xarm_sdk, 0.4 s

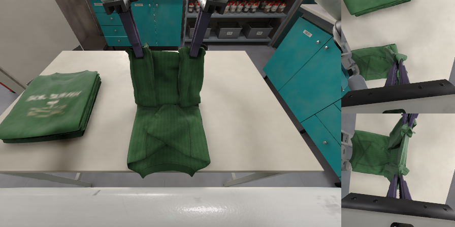R 544 -76 1012, -1 14 -99, 100 3 -1, 8. L 541 103 1012, -1 -14 -99, 100 3 -2, 8. Base. Head 0 55. Camera 142 0 1225, 58 0 -82, 0 -100 0
right.set_servo_cartesian([544.4, -76.4, 1011.6, -179.5, -8.1, 91.7])
right.set_gripper_position(52)
left.set_servo_cartesian([540.6, 102.5, 1012.0, -179.1, 7.8, 91.7])
left.set_gripper_position(51)
base.move(0.0, 0.0, 0.0)
head.move(-0.1, 54.9)

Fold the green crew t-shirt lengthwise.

right.set_servo_cartesian([558.6, -76.2, 1036.4, -179.6, -8.0, 91.7])
right.set_gripper_position(47)
left.set_servo_cartesian([554.1, 102.0, 1037.4, -179.2, 7.8, 91.7])
left.set_gripper_position(47)
